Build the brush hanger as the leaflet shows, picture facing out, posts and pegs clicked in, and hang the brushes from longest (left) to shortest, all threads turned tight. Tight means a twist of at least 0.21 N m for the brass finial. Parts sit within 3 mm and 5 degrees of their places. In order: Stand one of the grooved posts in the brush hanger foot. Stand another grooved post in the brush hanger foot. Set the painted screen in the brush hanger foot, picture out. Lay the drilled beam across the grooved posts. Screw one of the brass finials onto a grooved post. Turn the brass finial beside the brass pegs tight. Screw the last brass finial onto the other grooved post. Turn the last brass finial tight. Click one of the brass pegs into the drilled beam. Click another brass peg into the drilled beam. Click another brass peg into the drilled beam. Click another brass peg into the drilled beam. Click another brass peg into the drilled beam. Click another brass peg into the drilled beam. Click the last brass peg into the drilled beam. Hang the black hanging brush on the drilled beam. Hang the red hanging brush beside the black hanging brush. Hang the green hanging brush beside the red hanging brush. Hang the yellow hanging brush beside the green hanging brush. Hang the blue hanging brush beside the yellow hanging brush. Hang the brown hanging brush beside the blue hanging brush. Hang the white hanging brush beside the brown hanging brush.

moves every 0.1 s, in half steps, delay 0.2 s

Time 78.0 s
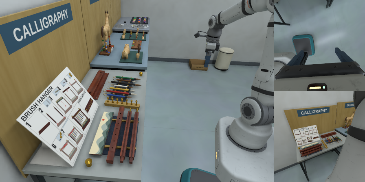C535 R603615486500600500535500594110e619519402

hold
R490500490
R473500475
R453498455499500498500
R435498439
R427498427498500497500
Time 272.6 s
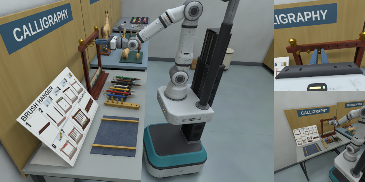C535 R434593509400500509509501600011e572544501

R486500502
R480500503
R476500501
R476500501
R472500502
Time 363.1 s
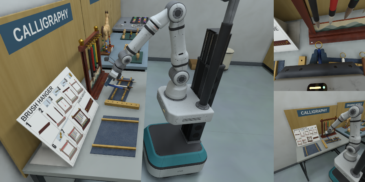C535 R448656489440580496504508600011e551546499

R487450534497488539500
R486450532499488538500
R490452530500490540500
R490452530500490540500
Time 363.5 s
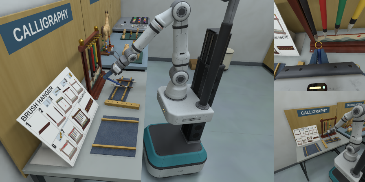C535 R445645496420558487491509599011e557545502

R490448532500492540500
R490448532500492540500
R493446533502492540500
R493446535502494540500
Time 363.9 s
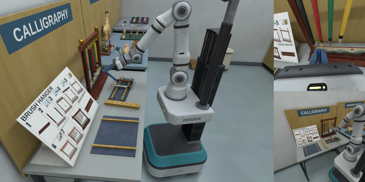C535 R443637501409537483484506598011e558545503

R493442535500496540500
R493442537500500540500
R496440541500504540500
R498438545500508540500
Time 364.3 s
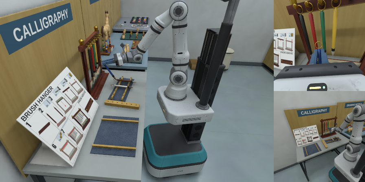C535 R442624510402507480480500598011e554546506

R500438546499512538500
R503434548499518536500
R507432550497522535500
R503434552496526531500
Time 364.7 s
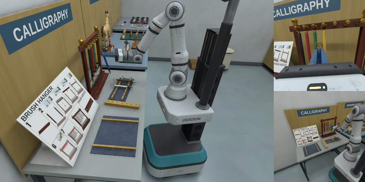C535 R442613518402485487488497599011e551546508

R493440549495524523500
R479452539494520517500
R471470524495512511500
R473488512499506504500
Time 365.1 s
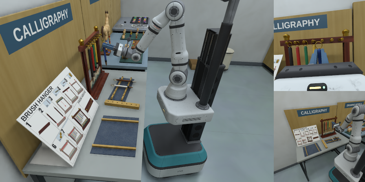C535 R441601527405468503504499600011e551546508

hold
R498498500
hold
hold
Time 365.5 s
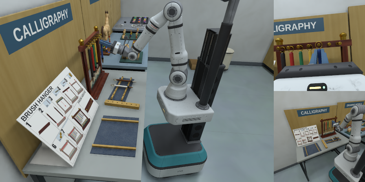C535 R437599529406466506507500600011e548547508

R488500502
R476502501
R466504503
R464504503498500500500
R474506502
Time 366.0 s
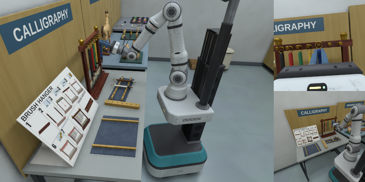C535 R433600529406466506507500600011e545548509

R486510500
hold
R500504500
hold
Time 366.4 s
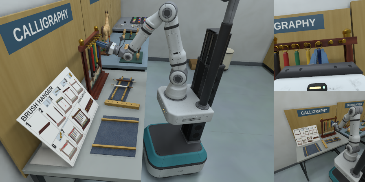C535 R430601529406466506507501600011e541549510

hold
hold
R500500500500500498515
hold
hold
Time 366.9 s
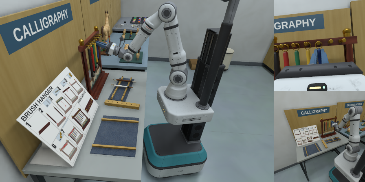C535 R430601529406466506507501600011e541549510

hold
R500500500
hold
R506502499
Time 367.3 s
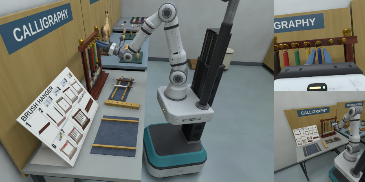C535 R429601529406467506507501600026e542549510

R516504500
R530512498
R542524498499502494500
R542536498498502486500
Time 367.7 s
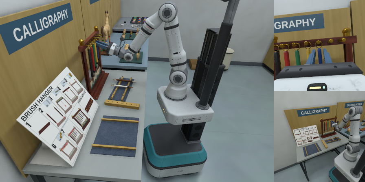C535 R432602529406467507507501600026e543549510

R534546499499504476500
R520554501498506468500
R512558502497506462500
R510560503496506460500
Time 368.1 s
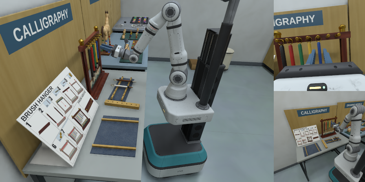C535 R439611529402481510510501600026e549547508

R508560503496506460500
R510560503497506462500
R512560502497506462500
R513560504497506462500
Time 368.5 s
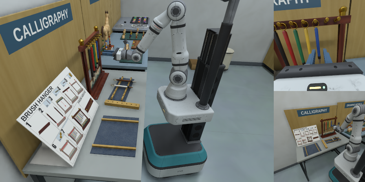C535 R441623529401507514514500599026e555546506

R515556504496506460500
R517556504494506460500
R519556503494506460500
R520556501495504462500
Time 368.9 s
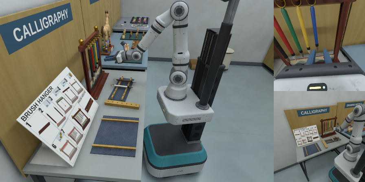C535 R444634530406530517517498599026e558545505

R522554501497504462500
R527552502495504462500
R527550502494504460500
R529550502492502461500
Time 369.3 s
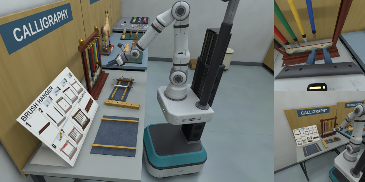C535 R448645531418554519520496598026e558545504

R528550500491502461500
R531548502490502461500
R531546502491500463500
R533544502491498463500
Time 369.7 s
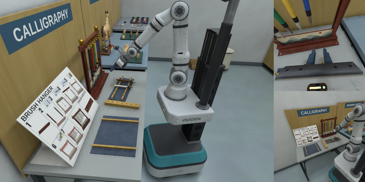C535 R454655531436575516521496598026e555546505

R535544501489498463500
R533538502489498467500
R526528500490498473500
R518518499491500481500
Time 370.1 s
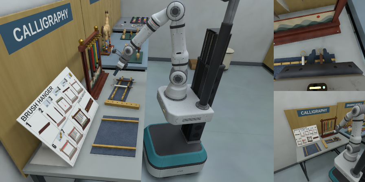C535 R460664531457590510519498598026e550547507

hold
R502504500
hold
R500500500
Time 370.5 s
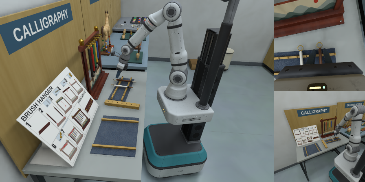C535 R463667531467594506518501598026e547547508

R500500500
R500510502
R500522502
R500532502
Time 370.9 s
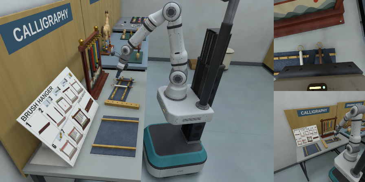C535 R463668531467594506518500598026e547547509

R500536500
R500532500
R500524500
R500512500
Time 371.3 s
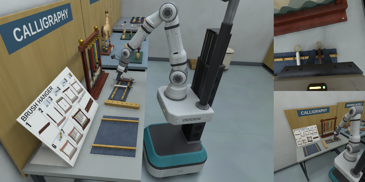C535 R463674531467594506518501598026e541549510

hold
R500500500
hold
hold
R500500500502500500474
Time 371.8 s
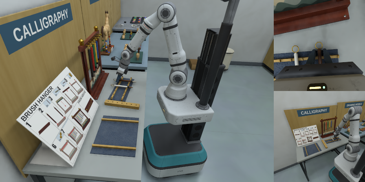C535 R463676531467594506518501598026e540549511

hold
hold
hold
hold
hold
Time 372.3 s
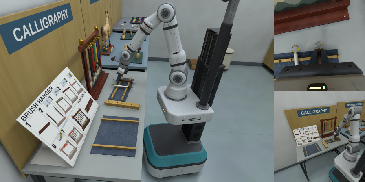C535 R463676531467594507518500598011e540549511

R500492500
R500476500
R496458501501500504500
R490444503503500510500
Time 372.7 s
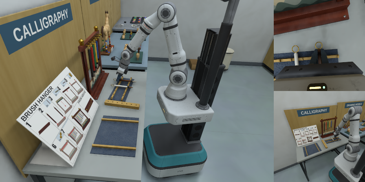C535 R463673531467594507519500598010e541549510

R483440506507500519500
R477444507512502529500
R473448508513502535500
R471450506513502537500
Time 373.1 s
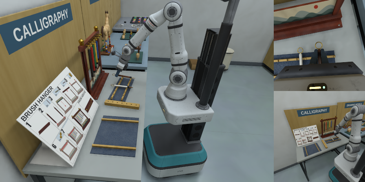C535 R460663532456589511519498598010e551546507

R469448510511502539500
R471448508511500539500
R473444510510500541500
R475444508508498541500
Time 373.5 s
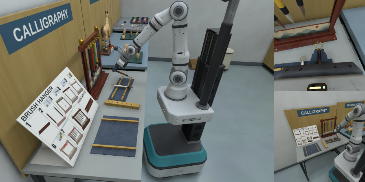C535 R453652534432571519521494598010e557545505

R477442507508498541500
R479440507508496539500
R481438509508496539500
R481438509506494540500
